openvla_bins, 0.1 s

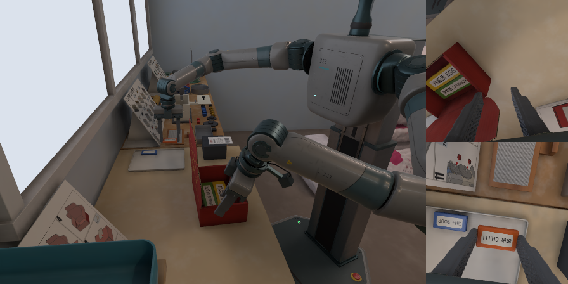R -209 -14 1281, -2 89 45, 100 -3 9, 69. L 28 167 719, -33 66 68, -33 59 -74, 50. Base. Camera 644, 1 -89 -45

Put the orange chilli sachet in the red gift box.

143 127 118 127 126 129 119 128 128 128 128 128 128 100 128 128 128
